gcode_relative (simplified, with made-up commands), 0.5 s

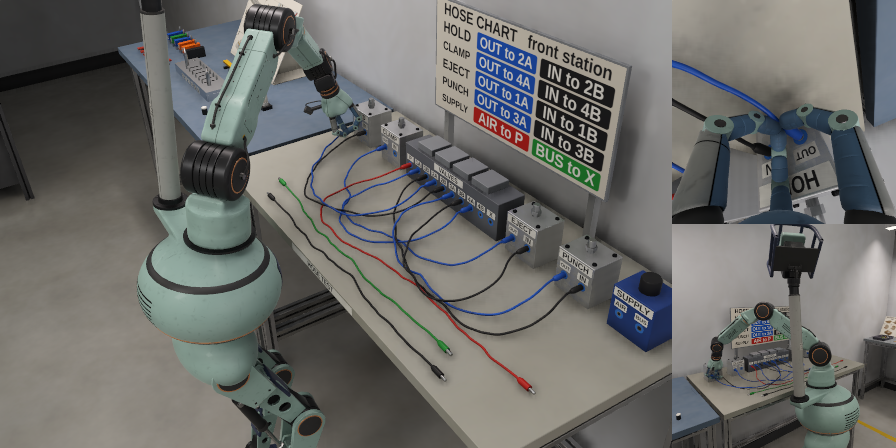R 520 375 40, 37 -2 -93, 85 41 32, 6, tips 0 -12 132, 14 -4 132, -5 -4 132. Base. Camera -400 -1325 1004, 37 74 -56, 87 -48 -7

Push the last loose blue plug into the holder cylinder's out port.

G91 G1 X-0.2 Y2.5 Z-2.1 A0.0 B0.0 C0.0 S8.5
M100 (thumb) 0.0 2.6 -2.5
M100 (index) -3.7 -1.5 -4.4
M100 (middle) 3.6 -1.5 -4.0
